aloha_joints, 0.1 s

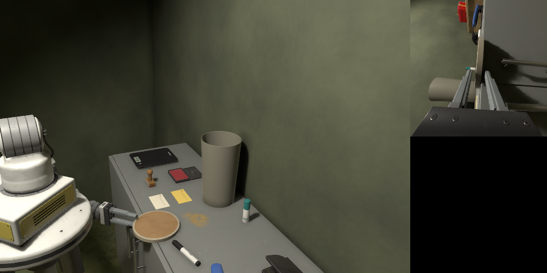R joints -51 106 -25 100 -38 54 87, 291 -167 8, 2 -100 -1, 0 1 -100, 30. Torso joints 414. Camera -599 -723 783, 88 28 -38, 32 -95 3
[-0.885, 1.852, -0.434, 1.745, -0.664, 0.939, 1.513, 0.37, 0.414]

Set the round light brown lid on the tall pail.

[-0.885, 1.852, -0.434, 1.744, -0.664, 0.939, 1.513, 0.00, 0.414]
